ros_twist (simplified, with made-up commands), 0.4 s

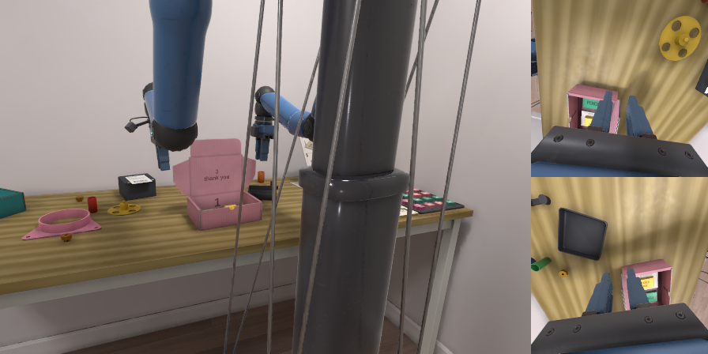R 540 -182 971, -2 5 -100, -100 2 2, 26. L 539 178 965, -2 -5 -100, 100 0 -2, 26. Base. Camera -475 365 1194, 84 -47 -25, -48 -88 3

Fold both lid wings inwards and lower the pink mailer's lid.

right_twist: {linear: {x: 0.000, y: 0.000, z: 0.000}, angular: {x: 0.00, y: 0.00, z: 0.00}}
right_gripper: {position: 0.026}
left_twist: {linear: {x: 0.011, y: -0.005, z: 0.011}, angular: {x: 0.01, y: 0.01, z: -0.02}}
left_gripper: {position: 0.026}
cmd_vel: {linear: {x: 0.000, y: 0.000}, angular: {z: 0.000}}
